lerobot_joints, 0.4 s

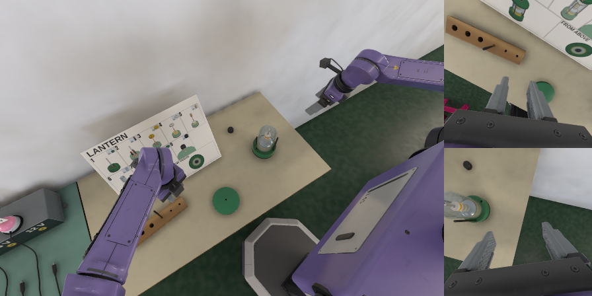R joints 119 103 56 136 49 86 0, 402 -349 214, 33 7 -94, 21 -98 0, 82. L joints 111 52 58 105 72 87 34, 494 243 190, 0 3 -100, 18 -98 -3, 34. Torso joints 827. Base. Camera 249 238 814, 37 -30 -88, -67 -74 -3
{"right_j1.pos": 118.9, "right_j2.pos": 102.6, "right_j3.pos": 56.5, "right_j4.pos": 136.4, "right_j5.pos": 48.8, "right_j6.pos": 86.2, "right_j7.pos": -0.5, "right_grip.pos": 88, "left_j1.pos": 110.7, "left_j2.pos": 51.8, "left_j3.pos": 58.0, "left_j4.pos": 105.5, "left_j5.pos": 72.0, "left_j6.pos": 87.3, "left_j7.pos": 34.1, "left_grip.pos": 36, "t1.pos": 827.1, "forward.pos": 0.0, "left.pos": 0.0, "turn_left.pos": 0.0}

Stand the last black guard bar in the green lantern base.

{"right_j1.pos": 118.9, "right_j2.pos": 102.6, "right_j3.pos": 56.5, "right_j4.pos": 136.3, "right_j5.pos": 48.9, "right_j6.pos": 86.1, "right_j7.pos": -0.5, "right_grip.pos": 88, "left_j1.pos": 109.9, "left_j2.pos": 58.4, "left_j3.pos": 53.5, "left_j4.pos": 98.8, "left_j5.pos": 71.8, "left_j6.pos": 85.5, "left_j7.pos": 22.8, "left_grip.pos": 36, "t1.pos": 827.1, "forward.pos": 0.0, "left.pos": 0.0, "turn_left.pos": 0.0}
